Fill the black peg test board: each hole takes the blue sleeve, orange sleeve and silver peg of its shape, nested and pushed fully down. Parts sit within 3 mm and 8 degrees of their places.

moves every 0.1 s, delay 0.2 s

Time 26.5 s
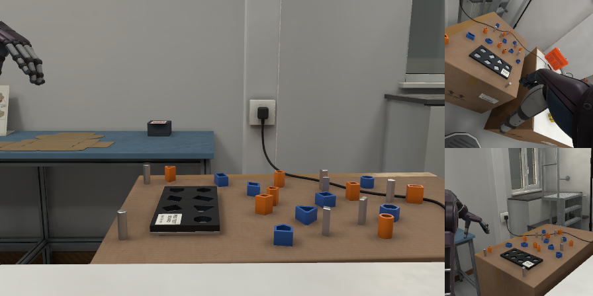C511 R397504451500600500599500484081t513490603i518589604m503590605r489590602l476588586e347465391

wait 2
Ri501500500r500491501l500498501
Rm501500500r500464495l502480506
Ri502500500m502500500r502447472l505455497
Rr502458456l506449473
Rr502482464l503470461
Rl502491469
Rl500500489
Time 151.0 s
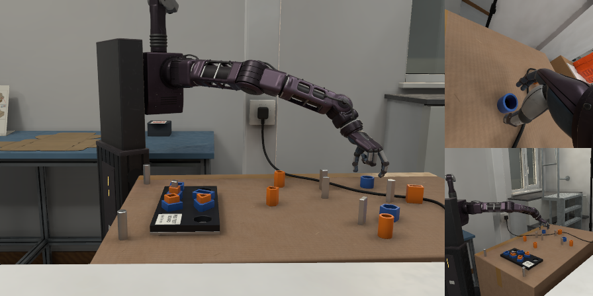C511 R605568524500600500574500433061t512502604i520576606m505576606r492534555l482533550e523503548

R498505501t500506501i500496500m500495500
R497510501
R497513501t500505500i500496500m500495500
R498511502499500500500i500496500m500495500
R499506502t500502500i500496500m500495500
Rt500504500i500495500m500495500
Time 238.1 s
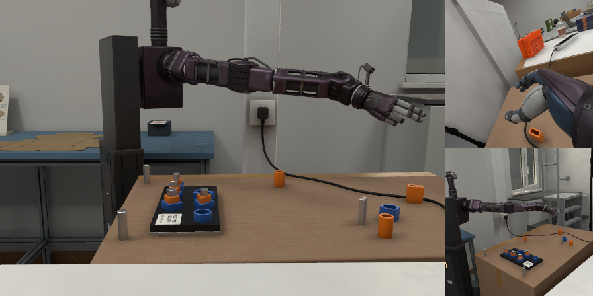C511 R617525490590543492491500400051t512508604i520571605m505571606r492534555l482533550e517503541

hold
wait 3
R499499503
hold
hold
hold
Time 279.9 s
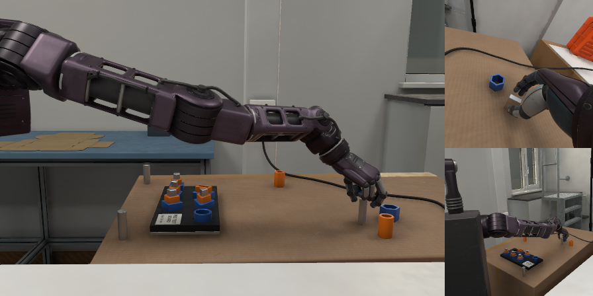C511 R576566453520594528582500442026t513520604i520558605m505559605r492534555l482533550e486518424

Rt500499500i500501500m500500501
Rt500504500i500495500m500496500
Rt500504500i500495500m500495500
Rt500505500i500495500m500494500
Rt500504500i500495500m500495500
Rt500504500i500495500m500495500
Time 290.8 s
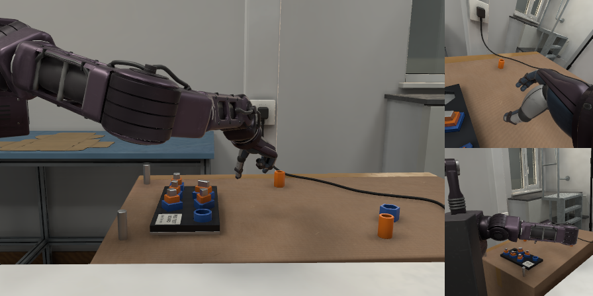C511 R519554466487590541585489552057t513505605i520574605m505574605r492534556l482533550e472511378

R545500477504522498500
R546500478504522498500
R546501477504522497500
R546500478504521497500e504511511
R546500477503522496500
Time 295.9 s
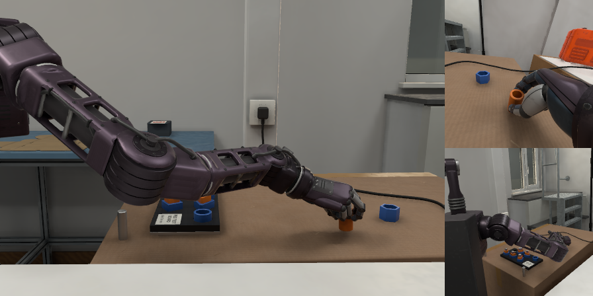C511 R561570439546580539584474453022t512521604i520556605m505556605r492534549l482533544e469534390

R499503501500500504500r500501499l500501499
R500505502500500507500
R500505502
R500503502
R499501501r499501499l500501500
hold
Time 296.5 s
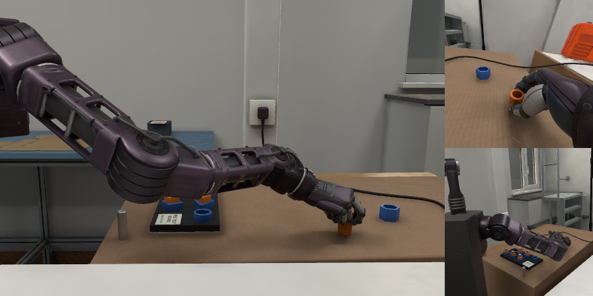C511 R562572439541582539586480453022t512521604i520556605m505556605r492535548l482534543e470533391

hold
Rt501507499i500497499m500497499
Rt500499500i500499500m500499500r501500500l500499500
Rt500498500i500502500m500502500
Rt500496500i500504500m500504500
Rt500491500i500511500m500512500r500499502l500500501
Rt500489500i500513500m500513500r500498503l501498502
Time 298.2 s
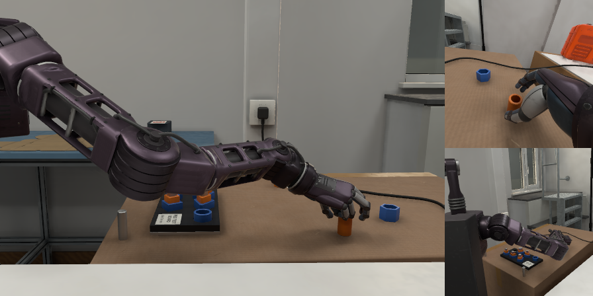C511 R562568439540583538586480453051t513508605i520571605m505571605r492534555l482533548e471532390

R501494502487497513500
R501498502485497514500l501500501
R501498502485497514500
R501498502485497514500
R501498503486496513500
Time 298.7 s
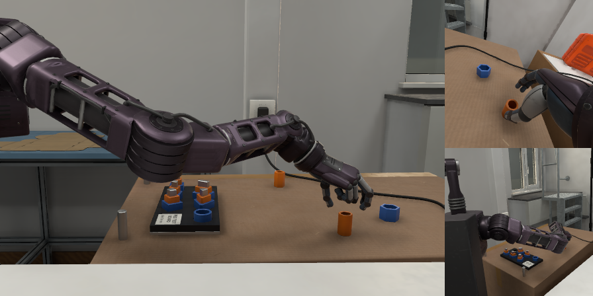C511 R562564439524594524590488459051t513508605i520571605m505571605r492534555l482533549e476526396

R501499503487497511500
R501500502489497509500
R500503502492498506500
R499504501495499503500
R498502500498500501500
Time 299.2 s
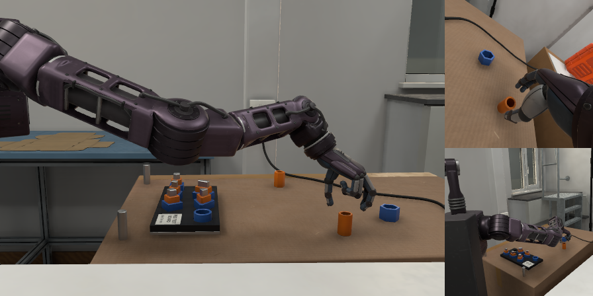C511 R562564439503600504594499465051t513508605i520571605m505571605r492534555l482533550e481523408

R498500500
hold
hold
R499505500t500505500i500495500m500495500
R499511499
R499514499i500495500m500495500
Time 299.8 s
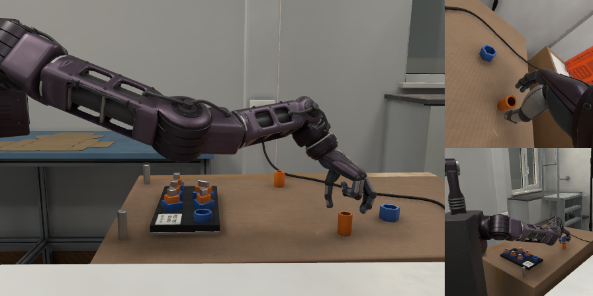C511 R562565439500600500594500466051t513508605i520571605m505571605r492534555l482533550e482522410

R499511500t500504500i500495500m500495500
R499506500t500504500i500495500m500495500
Rt500504500i500495500m500495500
Rt500504500i500495500m500495500
R498499500t500504500i500495500m500495500
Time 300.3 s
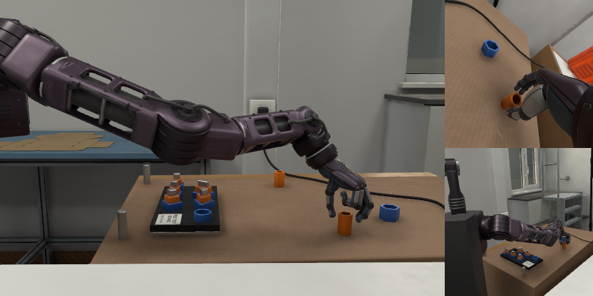C511 R562570439500600500594500466035t513515605i520562605m505562605r492534555l482533550e481524411

Rt500505500i500494500m500495500
Rt499505500i500494500m500494500
Rt499502500i500496500m500494500
Rt500503499i499498499m500499499
Rt501509498i499497499m500498498r500500499l500500499
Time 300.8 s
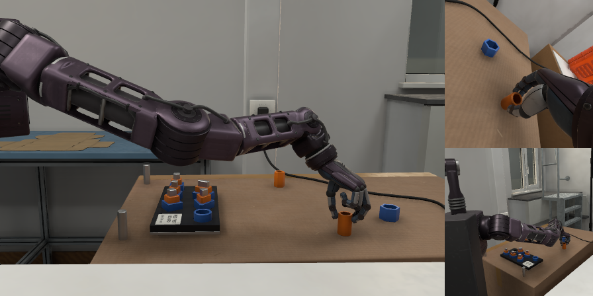C511 R562570439500600500594500466024t513519605i520555606m505555606r492534555l482533550e481524411

R499493500t501513497i499496499m500497498r500500497l500500498
R498483501500497500500t501511498
R496468504500493499500i499494498l500500498
R492457509500487499500t501509498m500495498r500500498l500500498e504484483
R485454519500483500500r500500498e504480483
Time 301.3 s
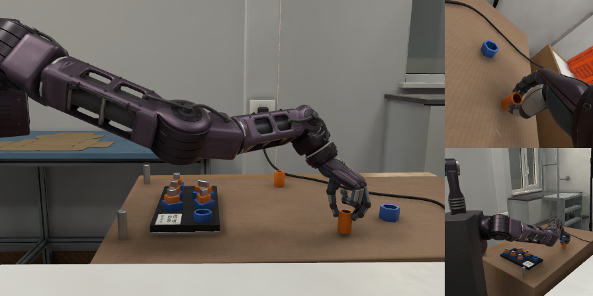C511 R562568439500600500594500467022t513521604i520555606m505555605r492534553l482533548e481523411

R476460531500481500500t501509498i499495499m500496499r500500498l500500498e504478484
R469472543500480500500r500500498e504480490
R465486548500480501500r500500498l500501498e504482495
R463495550500480501500r500501498e505483501
R462499551500480501500t500508498e504488505
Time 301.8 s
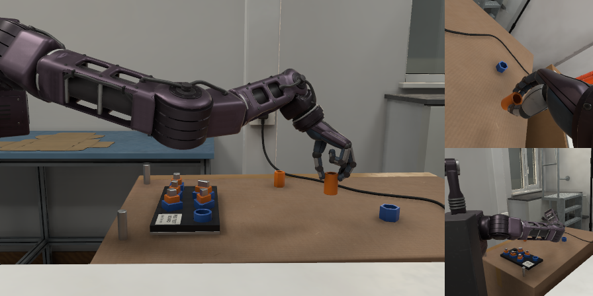C511 R555550450501600500600499492022t513520605i520555606m505555605r492534550l482533545e483515403

R463499550501481501500e504490509
R465499548501481501500e504495513
R471499539500484500500
R478500529500488500500
R486500517500493500500
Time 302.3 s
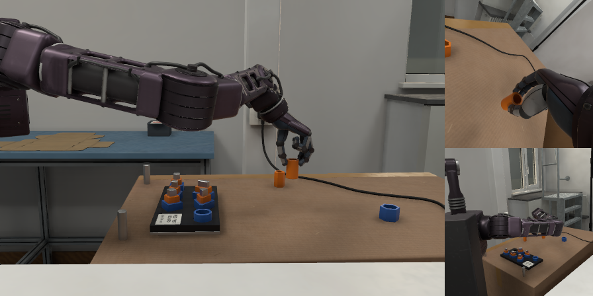C511 R539549473500600500597500523022t513520604i520555606m505555605r492535549l482534544e485510406

R493499508
hold
hold
hold
B499500499
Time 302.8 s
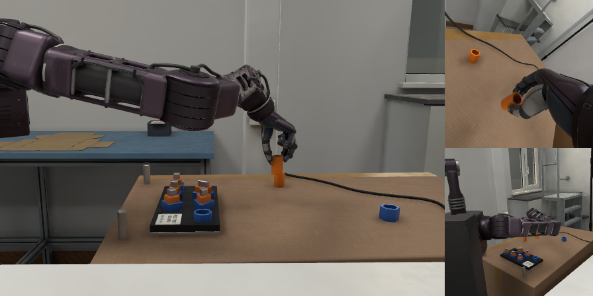C511 R533549481500600500594500534022t513520604i520555606m505555605r492535549l482534544e485510410

B493504491
R498499500 B482510475
B469518457
B458525442
B452529434
B450531431
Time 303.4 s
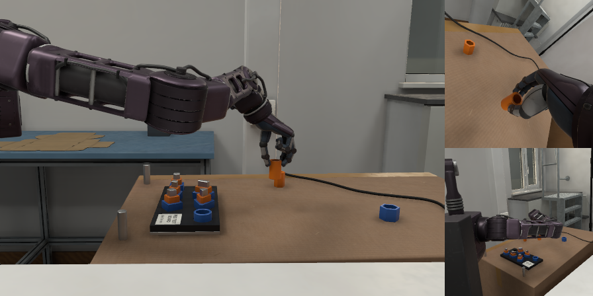C511 R529550469500600499596500528022t513520604i520555606m505555605r492535549l482534544e476510400

B452529433
B458526441
B467520453
B479512471
B491504488
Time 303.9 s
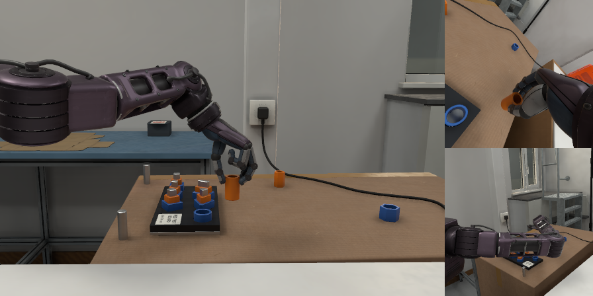C511 R502549427501600500600499505022t513520604i520555606m505555605r492535549l482534544e436510373

hold
hold
hold
hold
R497498501
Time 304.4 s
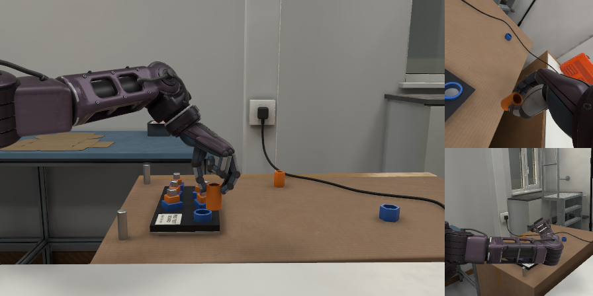C511 R496550419500600500600500500022t513520604i520555606m505555605r492535549l482534544e427511368

hold
hold
R497499510500497500500
R494499520500494500500
R491499533500489500500
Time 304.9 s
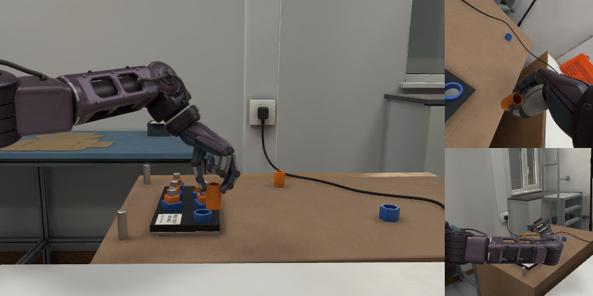C511 R496549419500600500600500500022t513520604i520555606m505555605r492535549l482534544e427511368

R489500542500486500500
R488501548500484500500
R487504550500484500500
R489514541500484500500
R492523528500486500500
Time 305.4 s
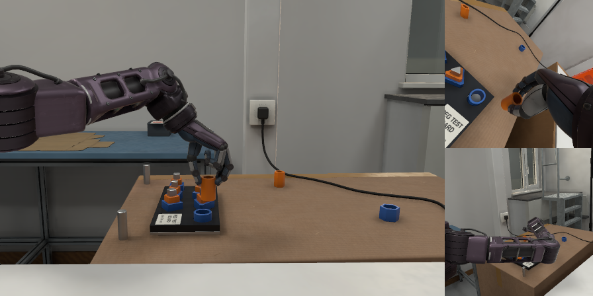C511 R493550434500600500599500517022t513520604i520555606m505555605r492535549l482534544e430512375

R496525514500490500500
R498520506
R499511501
hold
hold
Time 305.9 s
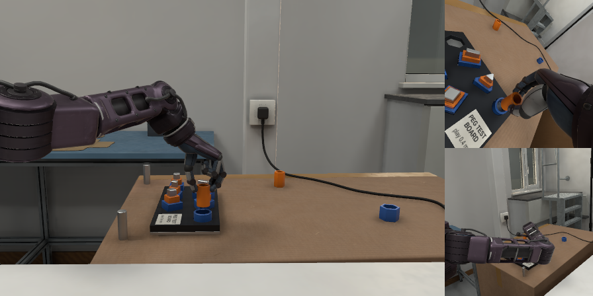C511 R490558446500600499594500535022t513520604i520555606m505555605r492535549l482534544e431517381

hold
R498500500502500499500
R497501500504500499500
R497503500
R498504500
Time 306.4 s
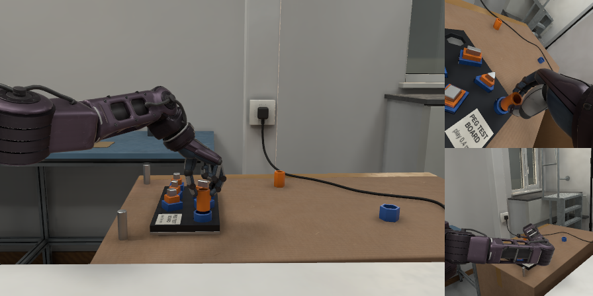C511 R490560446501600501594499535022t513520604i520555606m505555605r492535549l482534544e430518381

R499506501e500499499
R499508501
R499510501
R499513500
R499514500
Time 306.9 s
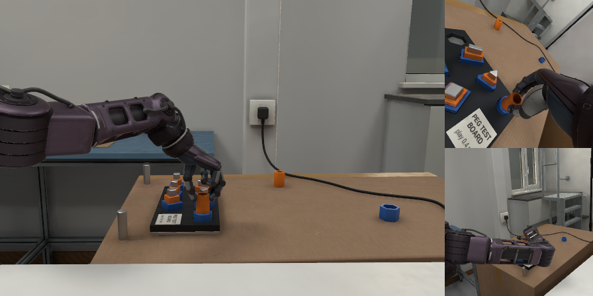C511 R490563446501600503594498535022t513520604i520555606m505555605r492535549l482534544e430518380

R499514501
R498509501
hold
R498501500
hold
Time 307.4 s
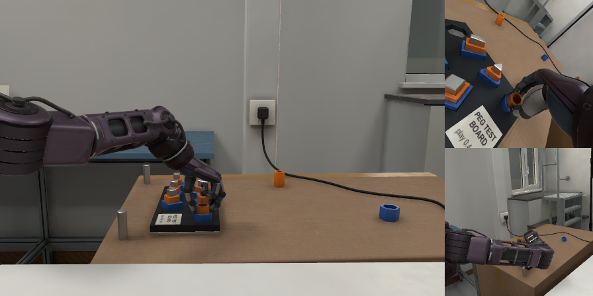C511 R490568446501600503594498535022t513520604i520554606m505554605r492535549l482534544e429521380

hold
Rt501504499i500498499m500498499
Rt500501500i500499500m500499500
Rt500498500i500502500m500502500
Rt500496500i500504500m500505500
Rt500491500i500512500m500512501r500500502l500500501
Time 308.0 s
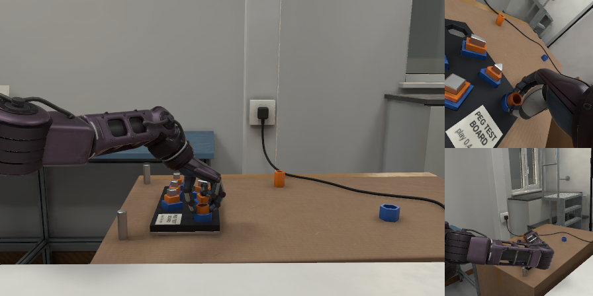C511 R490568446501600503593498535024t513519605i520555606m505555605r492535549l482534544e429521380

Rt500494500i500510500m500513501l500500502
Rt500498500i500506500m500512501r500499505l500499503
Rm500502500
R499493501500499500500m500498500r500499504l500500502
R499481501500498500500l500500501
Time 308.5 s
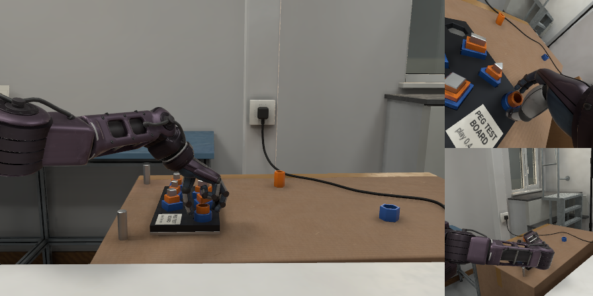C511 R490569446501600503594498535043t513512605i520566606m505569605r492534552l482534547e429521380

R492469498500494499500l501499503
R480461494499488500500
R464466487499483500500
R450478482499480500500
R441492479499479500500
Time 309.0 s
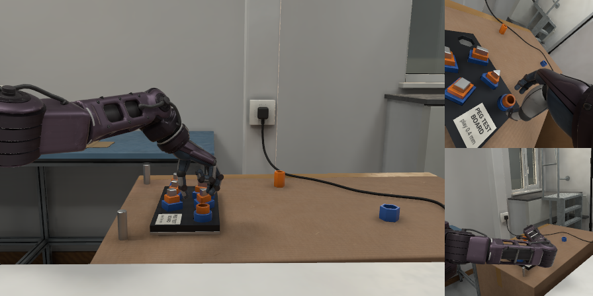C511 R486558445501600503590498545041t513513605i520566606m505566605r492533555l483533550e429517377

R437499479498479501500
R440503480498480501500e475485460
R444508481499481501500
R457515485499484501500
R475520492499489501500
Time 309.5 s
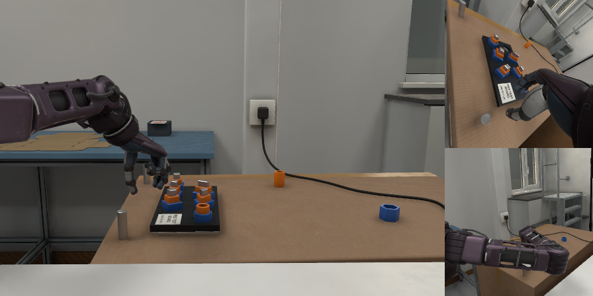C511 R460555436501600501571499571041t513513605i520566606m505566605r492533555l483533550e419512358

R490518498499494501500
R498511501
hold
hold
hold
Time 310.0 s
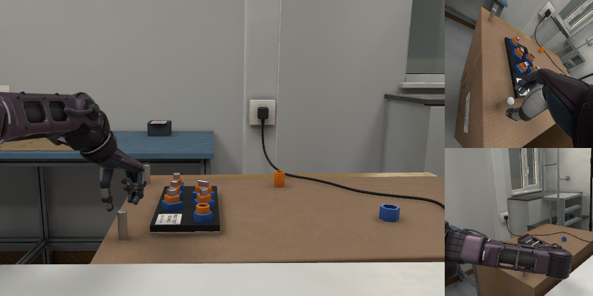C511 R451561433500600500561500579041t513513605i520566606m505566605r492533555l483533550e414510351

R499506501t500505500i500494500m500495500
R499511501
R499514501t500505500i500494500m500495500
R499511501t500504500i500494500m500495500
R499507501t500504500i500494500m500495500
Rt500504500i500493500m500495500
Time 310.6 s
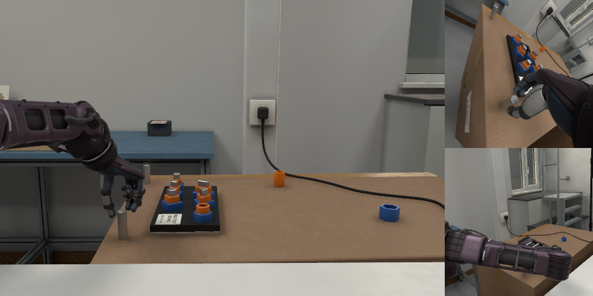C511 R451566433500600500561500579028t513518605i520558606m505560605r492533555l483533550e414512352

Rt500505500i500493500m500495500
Rt500505500i500493500m500495500
Rt500505500m500495500
Rt500505500m500495500
Rt499500500
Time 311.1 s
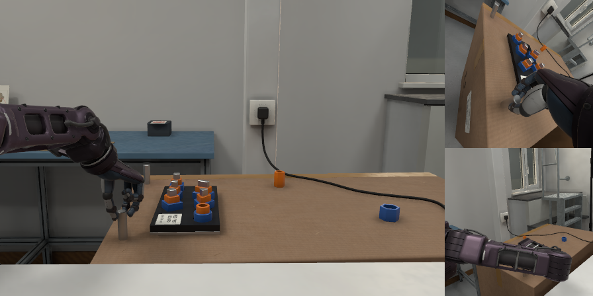C511 R451567433500600500561500579014t513524605i520549606m505552605r492533555l483533550e414513352

Rt500505498i499495498m500498498
Rt500510497i499494498m500497498r500500498l500500498
Rt501509498i499496499m500498499
R499494500t501507498i499497499r500500497l500500498
R500484501m500497498l500500498
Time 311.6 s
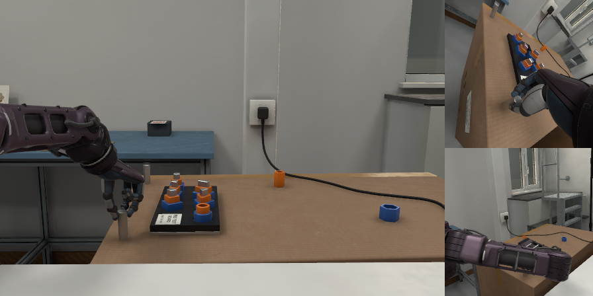C511 R451567433500600500561500579011t513526604i520547606m505551606r492533554l482533549e414512352

R503471502r500500498
R508460504t501506499l500501498
R517456507m500497499r499501499
R530459512
R541470517500501500500
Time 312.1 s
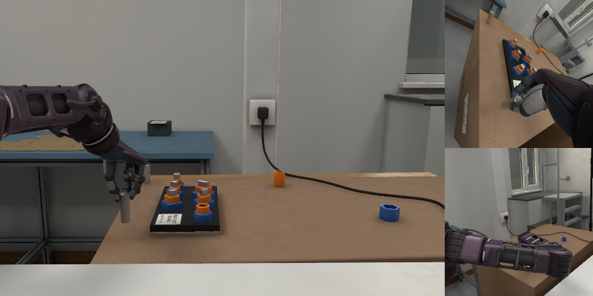C511 R453555433500600500561500579011t513525604i520547606m505551605r492533551l482533546e415510352

R549482520
R553491521500501500500r500501499
R555496521500501500500t501507498e524502540
R551503519m500496499l500501499e521501539
R543511517500501499500r500501499
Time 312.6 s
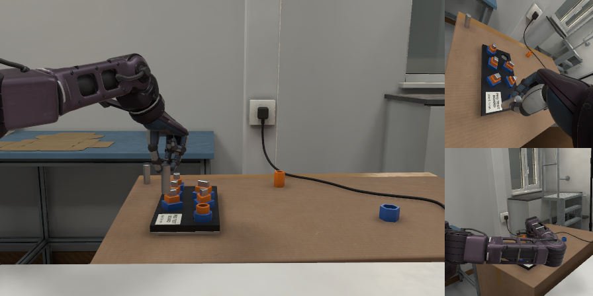C511 R474545441499600500562500579011t513525605i520547606m505551605r491534550l482534546e424509364

R530517512
R515520506
R504517502
hold
R499502500
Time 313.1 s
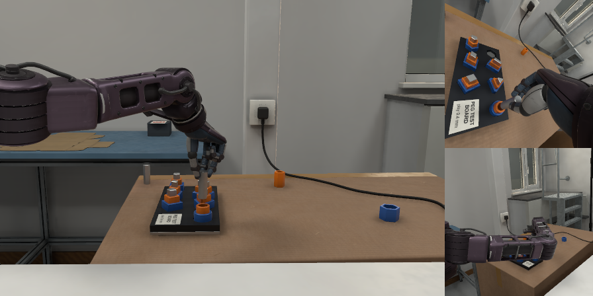C511 R490551446499600500562501578011t513526605i520547606m505551605r492535549l482535545e432511378

hold
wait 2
R497501501500500498500
R496502502500500496500
R496504502
R498504501
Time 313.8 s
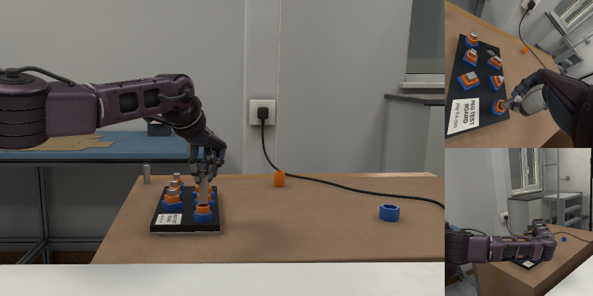C511 R489553446501600500562499578011t513526605i520547606m505551605r492535549l482535545e431512378

R499506501
R499507501
R499511500
R499514500
R498517500
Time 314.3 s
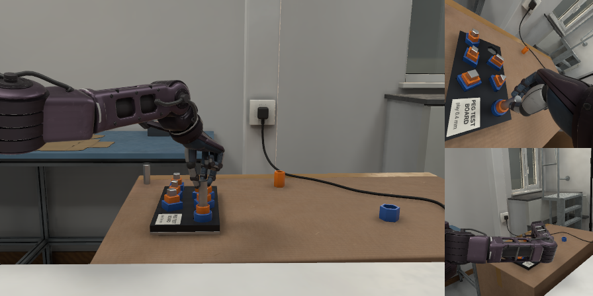C511 R489555447503600500562498578011t513526605i520547606m505551605r492535549l482535545e431514378

R498517501
R498516501
R499514501
R499508501
hold
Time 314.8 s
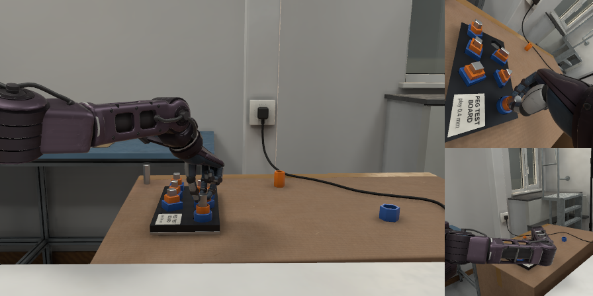C511 R489563447503600500562498578011t513526605i520547606m505551606r492535549l482535545e430517378

hold
Rt500504499i500499500m500498499
Rt500499500i500499500m500499500
Rt500498500i500502500m500502500
Rt500496500i500504500m500505500
Rt500491499i501515499m500512500r500500501l500500501
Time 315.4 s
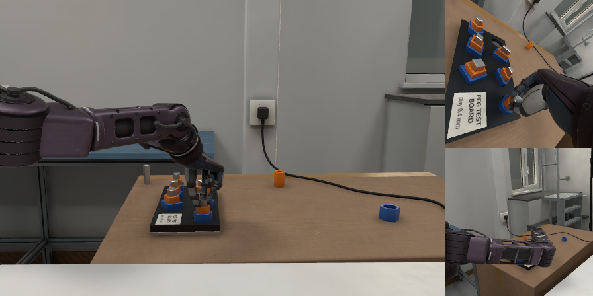C511 R489565447503600500562498578013t513524605i520547606m505551605r492535549l482535545e430518379

Rt500479500i500526499m500526500r500499504
Rt500479500i499526500m500528500l501498503
Ri499517500m500517499r500499504
Rm500505500l500499502
Rl500500501
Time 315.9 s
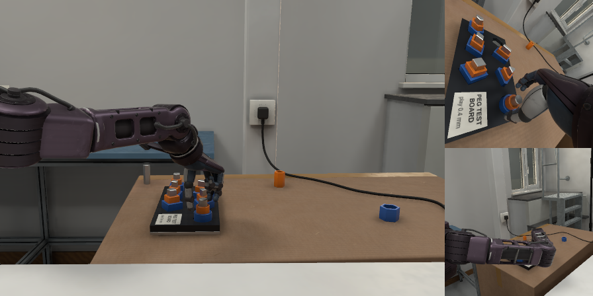C511 R489565447503600500562498578061t513503605i520575606m505578605r492534553l482533547e430518379

R499493500500501500500m500499501r500500501l500500502
R499483500500502500500m500499500
R500473495501506501500
R502467485502511503500
R505471472504517505500
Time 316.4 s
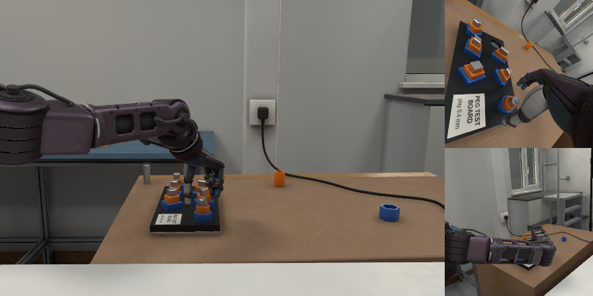C511 R489562447503600500564498577068t513499604i520579605m505579605r492534555l482533550e430517378

R507482460505520506500
R508493452506520505500e487490469
R509498448506520504500e485492469
R509499449506520504500
R508500453506519504500
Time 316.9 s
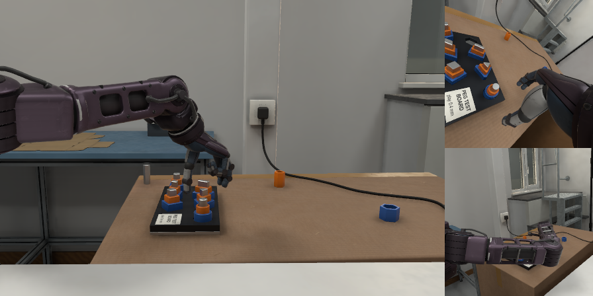C511 R492553431497600508582499557067t513499604i520579605m505579605r492534555l482533550e427512369

R507499461505516503500
R504500471504512502500
R502499483502507501500
R500500492501503500500
hold
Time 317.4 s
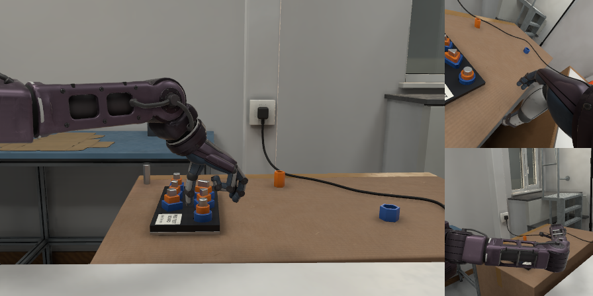C511 R495553412495598518594499533067t513499604i520579605m505579605r492534555l482533550e421510359

hold
hold
B501499503
B504497511
B508495523
B513492535
